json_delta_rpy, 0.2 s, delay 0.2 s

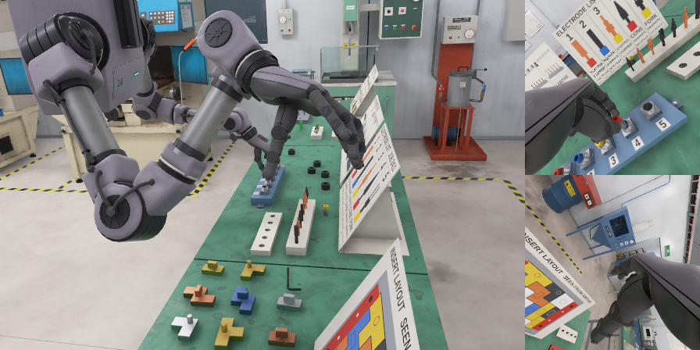R 483 -506 468, 2 -58 -82, 96 -23 19, 96, tips 15 -12 123, 26 105 124, 5 106 125, -16 106 122, -40 102 103. L 388 429 93, 2 -1 -100, -97 26 -3, 4, tips 15 -37 124, 22 -61 126, 5 -50 124, -12 -43 56, -28 -40 51. Base. Camera 444 -1020 666, -5 93 -38, 100 3 -6

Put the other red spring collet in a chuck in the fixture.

{"left": {"position": {"x": -0.2, "y": 0.0, "z": -1.4}, "grip": 0.00}}
